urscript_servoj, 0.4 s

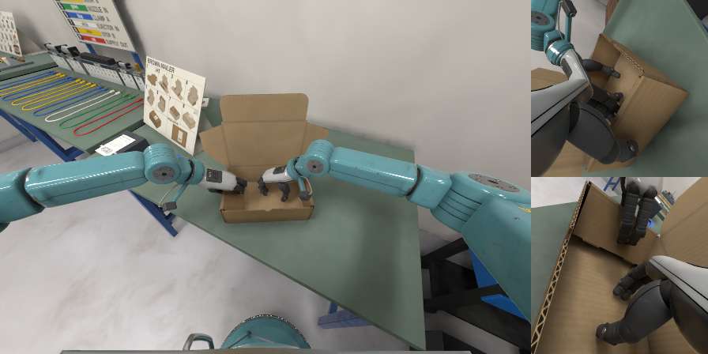R joints 77 29 -83 93 70 -49 -1, 516 -27 817, 0 0 -100, 43 90 0, 49, tips 16 12 125, 21 75 125, 4 78 125. L joints 82 50 -90 110 75 -37 -33, 506 114 852, 38 -2 -92, -4 100 -4, 39, tips 15 -22 124, 21 -77 125, 4 -74 124. Torso joints 249. Base. Head 0 49. Camera 168 0 1301, 66 0 -75, 0 -100 0
servoj([1.3382, 0.5097, -1.4527, 1.6277, 1.2252, -0.8621, -0.0233]) # right
rq_move(125) # right
set_thumb([0.016, 0.012, 0.125]) # right
set_index([0.021, 0.075, 0.125]) # right
set_middle([0.004, 0.078, 0.125]) # right
servoj([1.4355, 0.8703, -1.5649, 1.9270, 1.3066, -0.6484, -0.5794]) # left
rq_move(151) # left
set_thumb([0.015, -0.022, 0.124]) # left
set_index([0.021, -0.077, 0.125]) # left
set_middle([0.004, -0.074, 0.124]) # left
set_torso([0.249])
set_base([0.000, 0.000, 0.0000])
set_head([0.0017, 0.8493])

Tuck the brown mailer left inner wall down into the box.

servoj([1.3092, 0.5093, -1.4640, 1.6055, 1.2143, -0.8303, -0.0429]) # right
rq_move(124) # right
set_thumb([0.016, 0.015, 0.125]) # right
set_index([0.021, 0.079, 0.125]) # right
set_middle([0.004, 0.079, 0.125]) # right
servoj([1.3587, 0.8880, -1.5753, 2.0280, 0.8611, -0.6190, -0.3472]) # left
rq_move(176) # left
set_thumb([0.015, -0.026, 0.124]) # left
set_index([0.021, -0.071, 0.125]) # left
set_middle([0.004, -0.070, 0.124]) # left
set_base([0.000, 0.000, -0.0001])
